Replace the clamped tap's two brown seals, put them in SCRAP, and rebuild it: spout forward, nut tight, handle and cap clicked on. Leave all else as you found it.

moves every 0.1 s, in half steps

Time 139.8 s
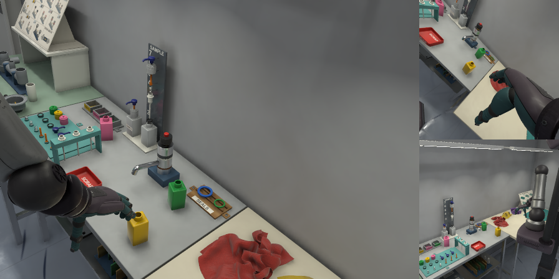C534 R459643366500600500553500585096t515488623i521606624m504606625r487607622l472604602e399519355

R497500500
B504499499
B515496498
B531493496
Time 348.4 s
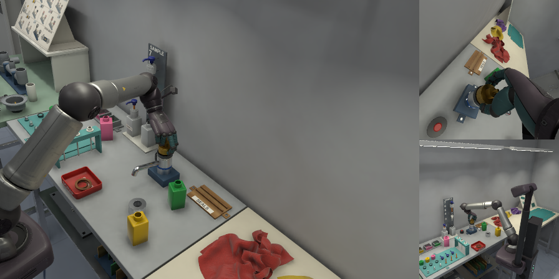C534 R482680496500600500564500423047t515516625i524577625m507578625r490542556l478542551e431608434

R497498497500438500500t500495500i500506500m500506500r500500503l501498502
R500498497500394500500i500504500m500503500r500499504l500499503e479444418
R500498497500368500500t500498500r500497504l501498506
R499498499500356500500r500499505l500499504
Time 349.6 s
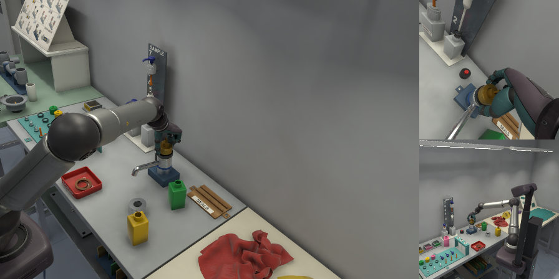C534 R481681496500600497550502586057t515511625i524583625m507583625r490540566l478540559e445607389

R504492498504358501500
R503494497503354503500
R501498496503352503500t500505500i500495500m499495500
R497500497503352503500e555616613
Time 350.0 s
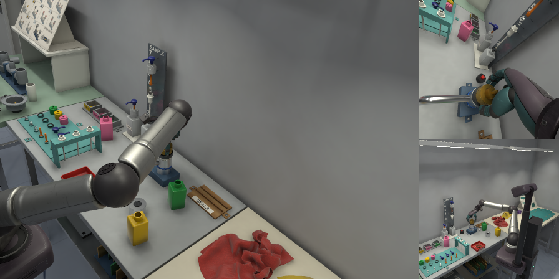C534 R482680496501600499465502594055t515512625i524582625m507582626r491540566l479539560e465634389

R497500497502360504500i500495500m500495500
R496500499500382503500t500504500i500495500m500495500
R496500499500418503500t500504500i500495500m500495500
R496500499499472501500t500500499i500499500m500499500
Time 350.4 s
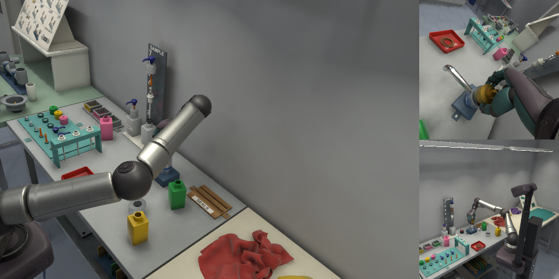C534 R482680496500600501416500554046t515516625i524577626m506577626r491540566l479539560e468645408

R497500497499526501500t500506499i499498500m500498499r500500499l500500499e503498473
R500500497497580500500t500513498i499496499m500496498r500500497l500500497
R500498497500616500500t501516498i499494499m500494498l501500497e494454374
R499498499500638500500t502514498r500500497
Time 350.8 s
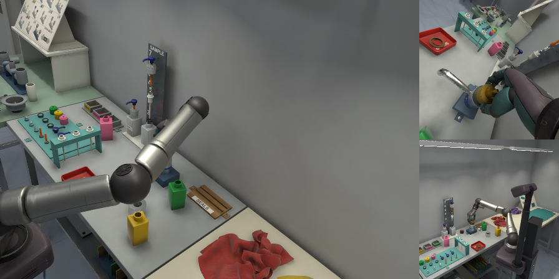C534 R482680496500600499431501573044t514517624i524576625m506576625r491540564l479539557e468642399

R497498497503646500500t502515498i499492499m500492499r500500497l501501497e450396384
R496498499503646500500t502514498
R496498499503642500500m500492498r499500497
R496500499501638499500r499500497l500500498
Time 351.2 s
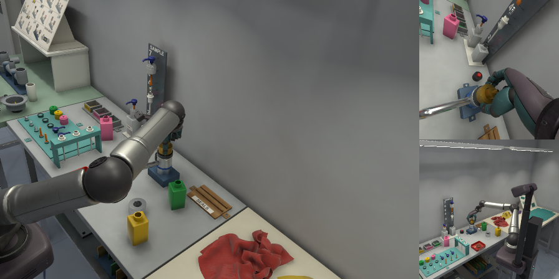C534 R482680496500600499495501600043t514517624i524576625m506576626r491540561l480540555e458622384

R496500499501634499500e349336564
R496500499501630499500r500501497l500500498
R497500497501630499500
R499498499501632499500e393440611
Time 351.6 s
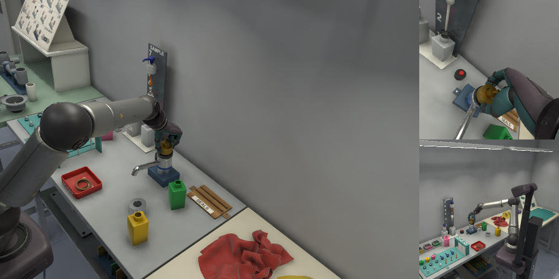C534 R482680496499600499570502571043t513518624i524576625m506576625r490540558l479540552e435599397

R500496497503638497500t504514498r500501499l500501499
R500496497501644496500
R499496499500648497500e496526616
R499498499498650496500i499492499r500501499l500501499
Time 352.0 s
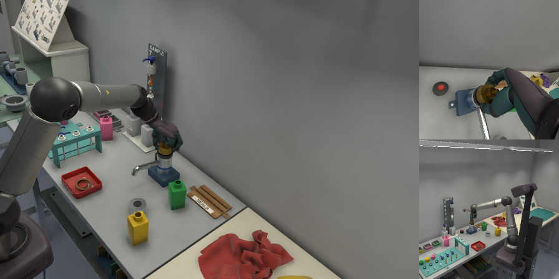C534 R482680496499600500599501511043t515517624i524576625m506576625r490541557l478541551e426597414

R499498499499650499500
R496498499497636497500t501508499i499496499m500496499e528570613
R496498499497610497500t500501500i500501500m500501500r500499501l500499501
R496498499499576499500t500498500i500503500m500502500
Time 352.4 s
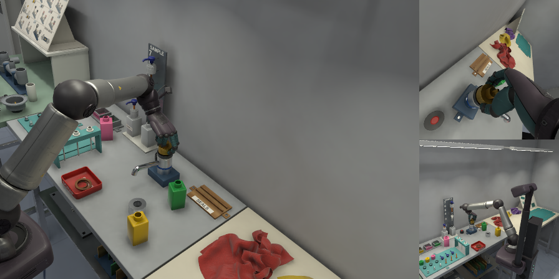C534 R482680496500600501573501431045t515517624i524576625m506576625r490542556l478541551e430606432

R496498499499544499500t500496500i500504500m500504500
Rt501494500i500505500m500505500r500500502l500500502
Rr500499504l500500503
Rt500498500l501499503
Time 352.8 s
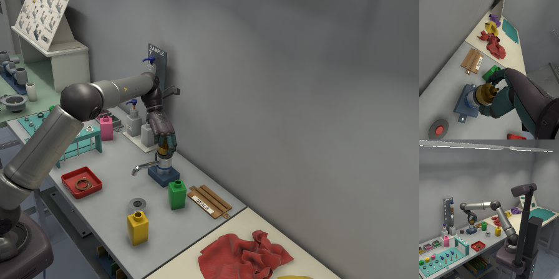C534 R482680496500600500558500419055t515511625i524582625m506582625r490541559l478541553e431610436

Rr500500506l501499505
R500498497500496500500i499500500
R500498497500478500500l500500504
R501498499500454500500r500500502
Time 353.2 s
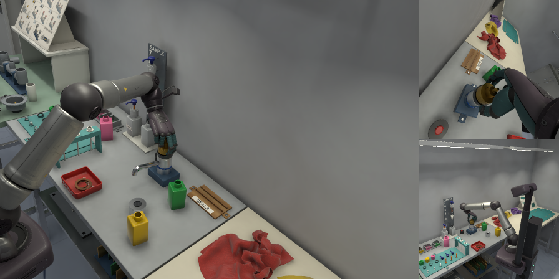C534 R482680496500600500559500419056t515511624i524582625m506582625r491540564l479539558e431609436

R501498499501418501500e485454436
R500498497501386501500
R500498497500366500500
R497498497500356500500e477442384
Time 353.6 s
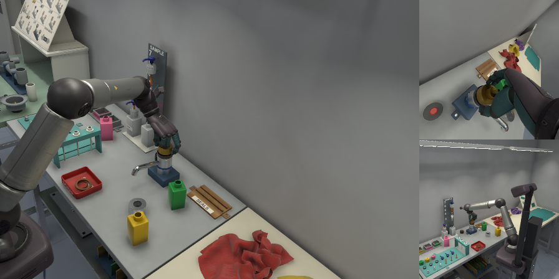C534 R482680496499600500589501454056t515511624i523582625m506582625r491540566l478540559e428601423

R497498497500354500500
R497498497501354499500e506474385
R497498497503358500500
R499498499503364500500e568528387
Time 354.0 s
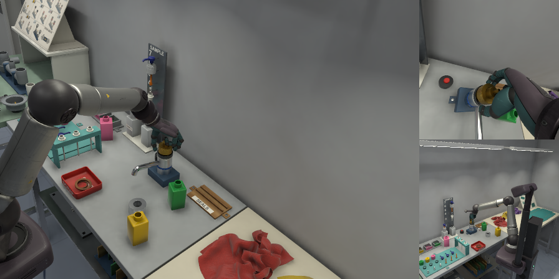C534 R482680496499600499591501542056t515511624i523582625m506582625r491540566l478540559e428595405

R500498500503370500500
R503496500503372500500
R504492498504370501500e654644401
R504492498504364501500e656676430
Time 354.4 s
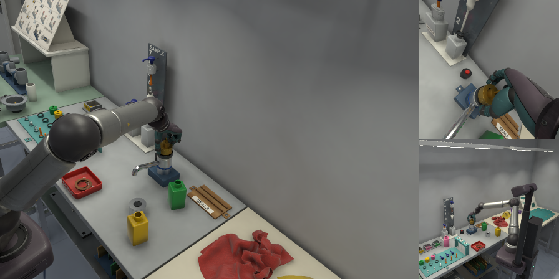C534 R481681496500600497539502592056t515511624i523582625m506582625r491540566l478540559e446608389

R504492496506358502500
R502496494503354503500
R501498496503352503500t500505500i500495500m500495500
R499500499500352503500e550612625
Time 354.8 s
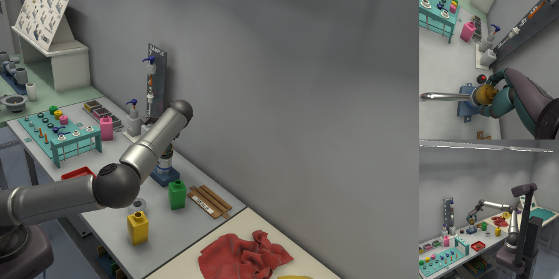C534 R482680495501600499461501592054t515512624i523581626m506581625r491540566l478540559e465635389

R497502500500362503500t500505500i500495500m500495500
R496502499499386504500t500504500i500495500m500495500
R496500496499420504500t500504500i501500500m500495500
R496498496499454501500t500503500i500499500m500499500
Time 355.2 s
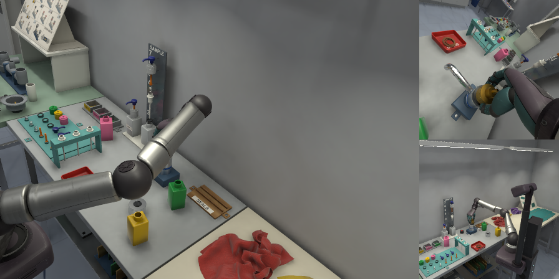C534 R482680496500600500412500548046t515516625i524577626m506576625r491540566l478540559e468645409

R497498497t500509499i500496499m500498499r499500498l501500498
Rt501514498i499493499m500495498r500500497
Rt500514497m500494498l501500497
Rt500515497i499492499m500492498r500500497
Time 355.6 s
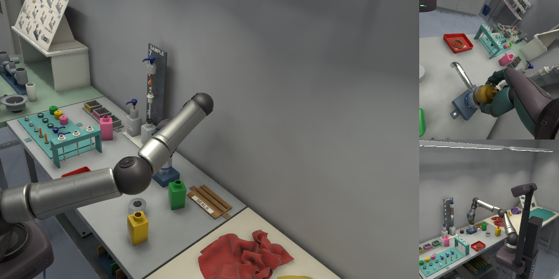C534 R482680495500600500408500540044t515517625i524576625m506576625r490540564l479540558e468646412

Rr500500497l500500498
Rl500500498
Rr500500497l500500498
R497498500
Rr500501497l500501498
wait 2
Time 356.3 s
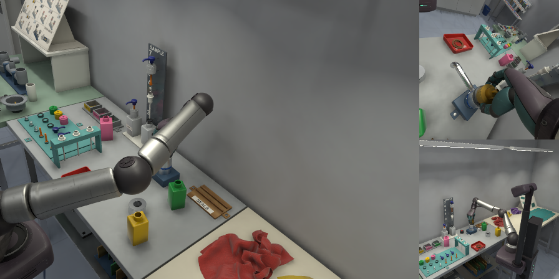C534 R482680496500600500408500540043t515517624i524575625m506575625r491541558l479540553e468646412

R497498500500516500500t500520496i499491499m500491498r499501499l500501499
R497498500500536500500t502534491i499484497m500484496r499502499
R497498500500570500500t503545483i498478494m500479492e506484415
R497498500500602500500t504545483r500501499l500500499
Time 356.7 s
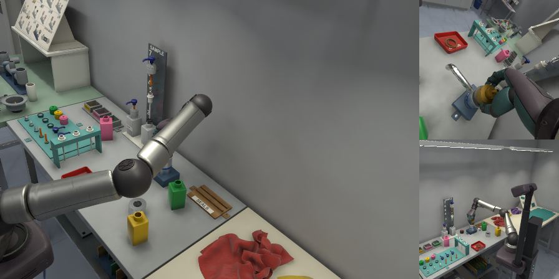C534 R482680496500600499416500554042t515517624i525574625m506574625r490542557l478542552e468644407

R499498499501624499500t504546482i497478494m499478492
R497498497501632499500t505546482e466418379
R496498499503636500500
R497498500503636500500
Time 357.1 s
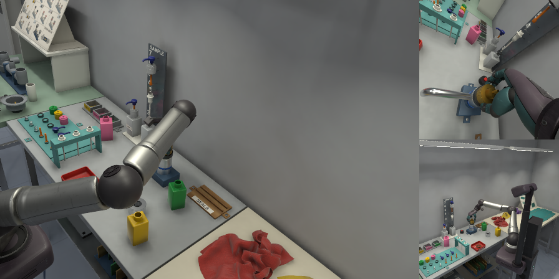C534 R482680496500600499471501596041t514518624i525574625m506574625r490543556l478541551e464632387

R497498500503636500500
R497500500501632499500e363334534
R497498500501616499500
R499498499501596499500
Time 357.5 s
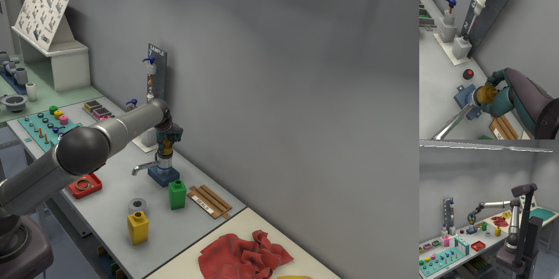C534 R482680496500600499543501590041t512518624i525574625m506575625r490543556l478541551e445607389

R499498499501578499500t509546482
R499498499500572500500
R499498499500570500500e439464563
R499496499499570499500
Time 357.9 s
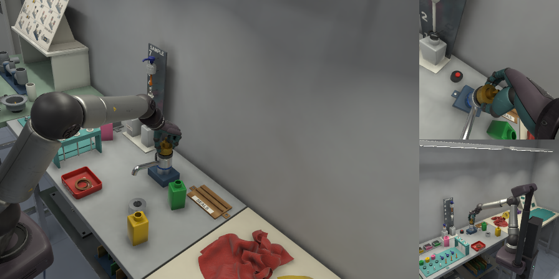C534 R482680496499600500577501564041t513518624i525574625m506575625r490543556l478541551e431597399

R497496497499568499500
R497496497499568499500
R497498497499570499500t509545482i496477494
R499498499499570499500
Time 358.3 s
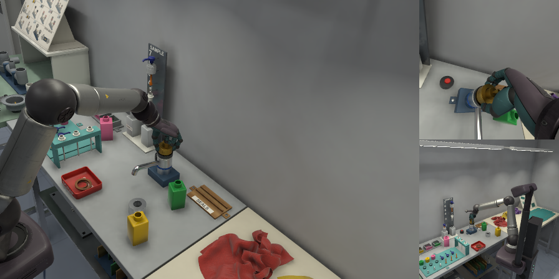C534 R482680496499600500595500531041t513519624i525574625m506575625r490543556l478541551e425595408

R497498497499570499500e502514555
R497498497499568499500
R497498497499556499500t511545482i496476493m499475491
R497498497497544500500
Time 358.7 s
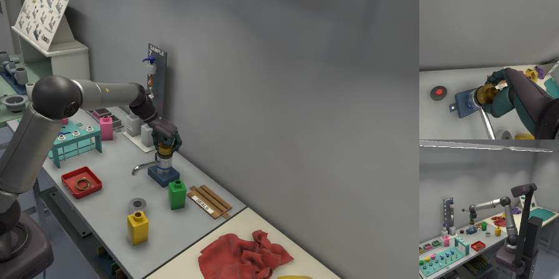C534 R482680496500600501600500496041t510519624i525574625m507576625r490543556l478541551e425597416

R500498497500488500500t514545482
hold
Rt517545481
hold
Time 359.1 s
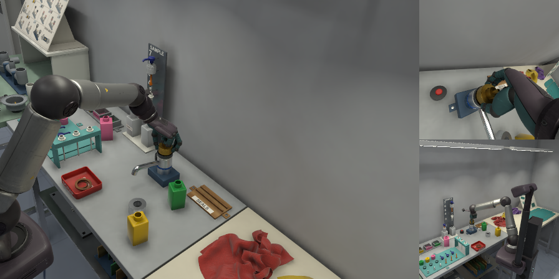C534 R482680496500600501600500501041t514518624i525574625m506575625r490543556l478541551e425596415

hold
Rt507529492i497485497m500485495
Rt501505500i499497500m500497500
Rt500498500i500502500m500502500
Rt500497500i500504500m500504500
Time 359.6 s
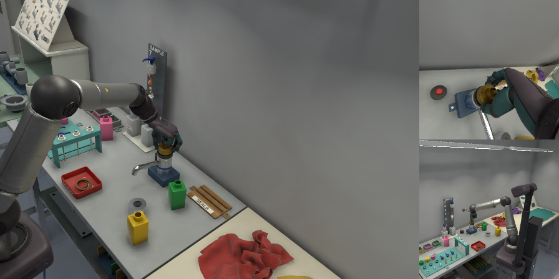C534 R482680496500600501600500502046t513516624i525576626m506577626r490543556l478541551e425596415

Rt501492499i500508499m500507499r500499501l500499501
Rt502490499i499511499m500511499r500499504l500499504
Rt501494500i499505500m500506500l500499503
Rt501499500m500501500r500499507l501499506
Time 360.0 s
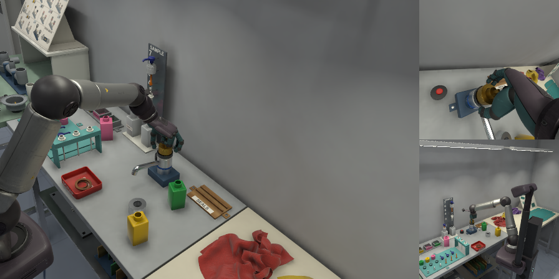C534 R482680496500600501600500501063t515507624i524585625m506586625r490541560l478540554e425596415

R500494497t500496500i499504500m500503500
R500482497t500496500r500499505l501499504
R500466497i500504500r500500502
R499444499
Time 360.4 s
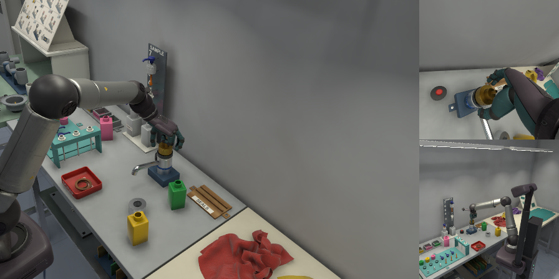C534 R482677496500600501600500501070t515504624i524589625m506589625r490540565l479539559e424596414

R500428497r500500501
R498420496500496500500e488488481
R496424489500490500500
R490444472500476500500
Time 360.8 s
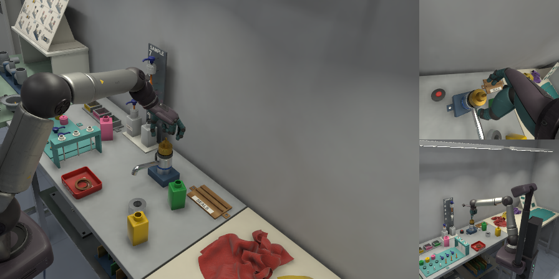C534 R482665495500600501600500504070t515504624i524589625m506589625r490540566l479539559e422594411

R484466454500464500500
R478488440500456500500
R476504433500452500500
R475514432500452500500
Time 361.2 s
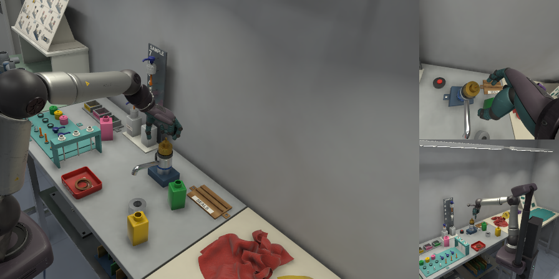C534 R479663486500600501596500528071t515504624i524589625m506589625r490540566l479539559e413589401

R476520433500452500500
R476524433501452501500
R478528435501452501500
R478532435500452500500
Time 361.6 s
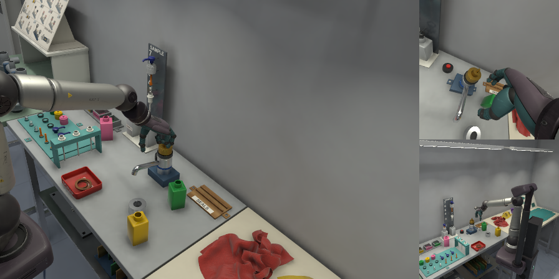C534 R475667477499600501587500550071t515504624i524589625m506589625r490540566l479539559e403586393

R478534438500452500500e464496468
R479536439500452500500
R481538440500452500500
R482540442500452500500
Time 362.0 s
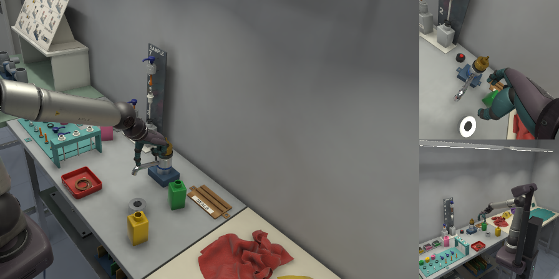C534 R472672467499600500570500571071t515504624i524589625m506589625r490540566l479539559e398585388

R482542444500452500500
R481544446500450500500
R483546447500450500500
R483550450501450499500
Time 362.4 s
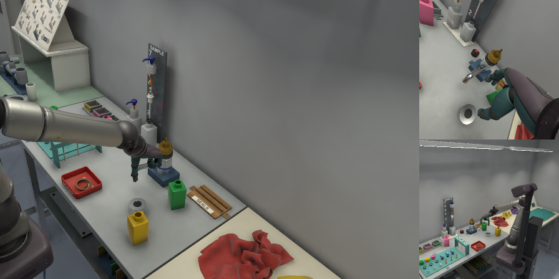C534 R469680459499600500548500588071t515504624i524589625m506589625r490540566l479539559e404588376

R483554453501452499500
R485558460500452500500
R486560464500452500500
R490564472500452500500
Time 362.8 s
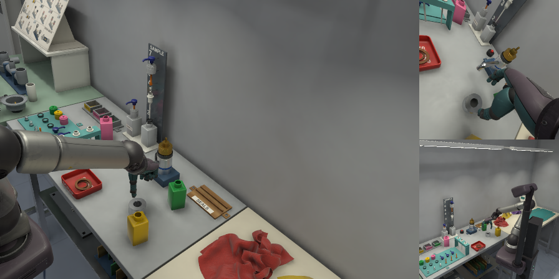C534 R466689452500600500523500597071t515504624i524589625m506589625r490540566l479539559e417596362

R492562479500456500500
R494554486500462500500
R497540492499472499500
hold
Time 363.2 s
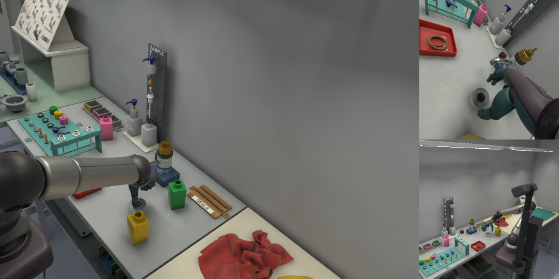C534 R465698449500600500500500600071t515504624i524589625m506589625r490540566l479539559e428605355

hold
R497502500
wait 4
R500500500
hold
hold
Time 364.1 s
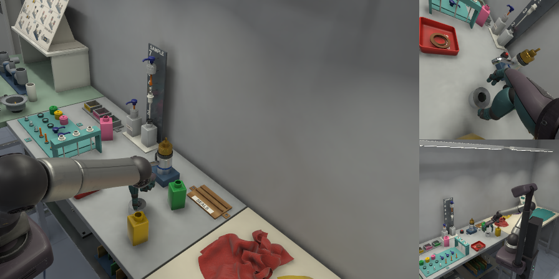C534 R465700449500600500497500600071t515504624i524589625m506589625r490540566l479539559e429606355

R500510500
R500520500
R500534500
R501542499t500507500i500495500m500495500
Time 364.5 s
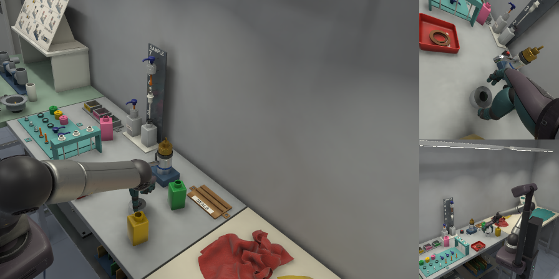C534 R466703449500600500497500600070t515504624i524589625m506589625r490540566l479539559e431607355

R501544499
R501538499i500495500m500495500
R499524499t500506500i500495500m500495500
Ri500495500m500495500
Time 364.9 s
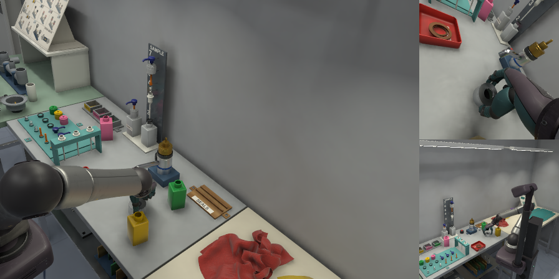C534 R466709449500600500497500600058t515511624i524583625m506583625r490540566l479539559e435610356

R497502500500500500500t500505500i500495500m500495500
Rt500499500i499500500m500495500
Rt501503500i500499500m500499500
R500500500t501509500i500496500m500498500r500500498l500500499
Rt501516499i500493500m500496499r500500497l501500497
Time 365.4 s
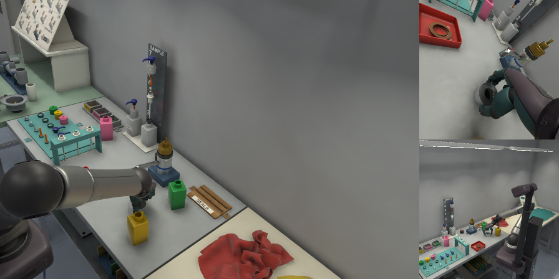C534 R466709449500600500497500600053t515512624i524581625m506580625r490540566l479539559e435610356

Ri499493499m500494498
Rt501515498i499491499m500492498r500500497l501501497
Rr500500497l501500497
R499494499
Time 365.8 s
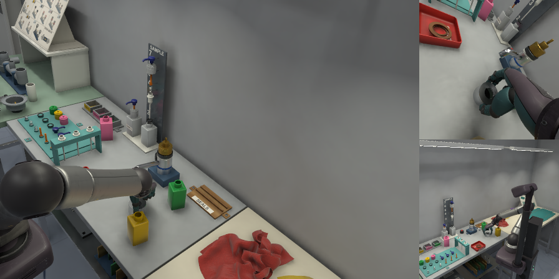C534 R466709449500600500497500600051t515514624i524581625m506580625r490540561l480539555e435610356

R499482499r500500497l500500498
R499460501500502500500
R502432507500506500500
R505406515500510500500m500493499r500501498l500501498
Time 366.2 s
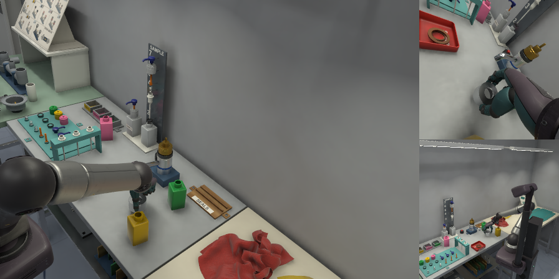C534 R466704449500600500498500600051t515514624i524580625m506580625r491540559l479540553e432608356

R510388531500514500500
R516380546500516500500
R519382560500518500500r499501498l500501499
R523386571500518500500
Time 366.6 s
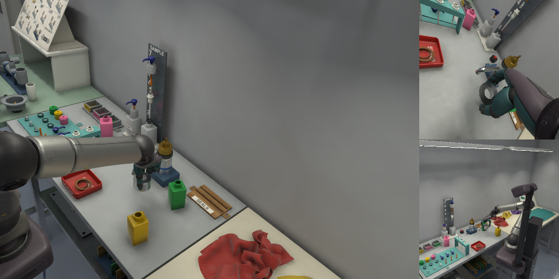C534 R468686455500600500507500600051t515514624i524580625m506580625r490541557l479541551e423599361

R526392579500518500500
R529398587500518500500
R534406594501518501500t500515498r500502499l500501500
R534414600503518500500
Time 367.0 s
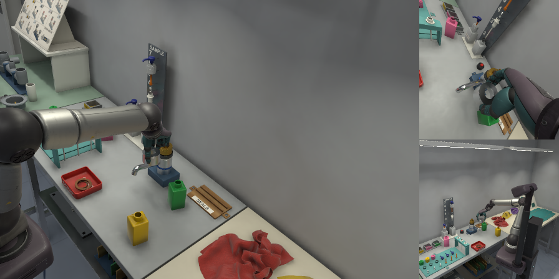C534 R473669469499600499517501599051t515514624i524580625m506580625r490542556l478541551e421594373

R538422605501518499500
R538434605501516499500
R538452605500516500500
R531478592500514500500
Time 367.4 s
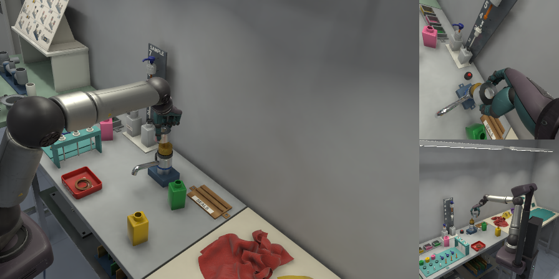C534 R480657488499600500527500596051t514514624i524580625m506580625r490543556l478542551e427595386

R524510569500512500500
R513536543501508499500
R507556519
R500560506
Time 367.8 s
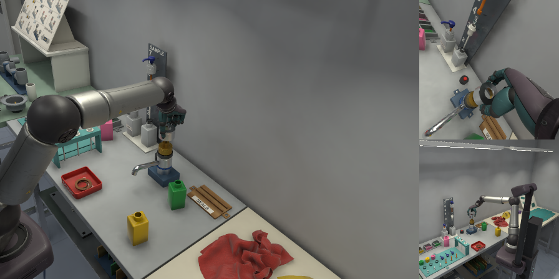C534 R483663496499600500531500595051t514514624i524580625m506580625r490543556l478542551e432597394

R499554499
R499538499
hold
R499506499
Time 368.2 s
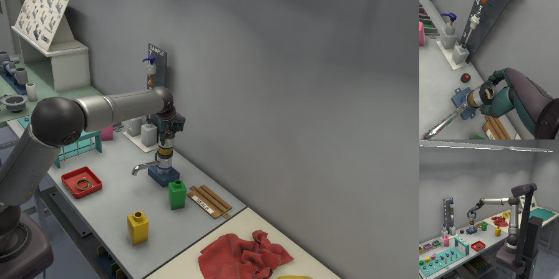C534 R483669496499600500532500595051t514514624i524580625m506580625r490543556l478542551e434598394

hold
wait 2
Rt502515498
hold
R497498497
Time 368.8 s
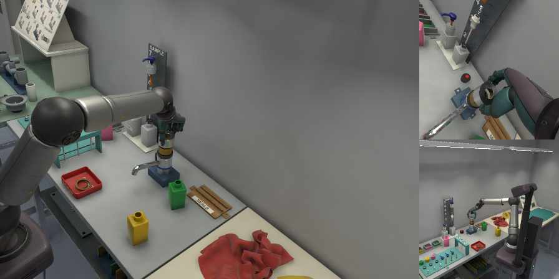C534 R483669496499600500531500595051t515514624i524580625m506580625r490543556l478542551e434598394

R497500495
R495504493
R497506495
R497508497e505504497
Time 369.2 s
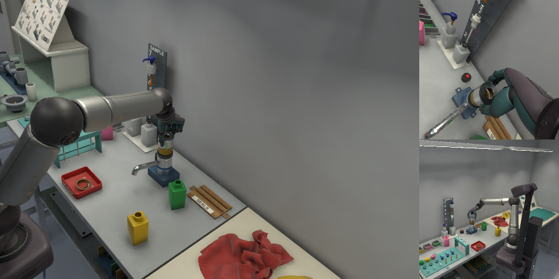C534 R482670495499600500531500595051t515514624i524580625m506580625r490543556l478542551e433598394

R499510499e507506498
R499512499e508506499
R499512499e506504502
R499512499e506502502
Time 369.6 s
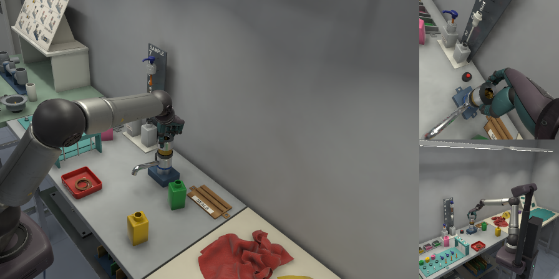C534 R482672495499600500531500595051t515514624i524580625m506580625r490543556l478542551e434599393

R499512499e504502501
R499512499e504502501
R500512497e504504501
R500512497e504504501
